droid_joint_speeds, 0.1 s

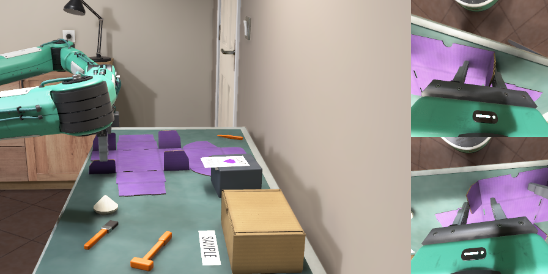R joints 102 33 -95 116 100 -84 89, 480 -73 77, 0 6 -100, 12 99 6, 51. L joints 98 38 -99 115 96 -80 69, 502 109 27, -1 -8 -100, 13 99 -8, 51. Torso joints 469. Base. Camera 359 -1394 518, 29 91 -29, 96 -29 2

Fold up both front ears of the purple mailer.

[-0.15, -0.11, 0.11, -0.07, -0.11, 0.20, 0.08, 0.54, 0.00, -0.01, 0.00, -0.01, 0.00, 0.00, 0.00, 0.55, -0.001, 0.000, 0.000, 0.00]
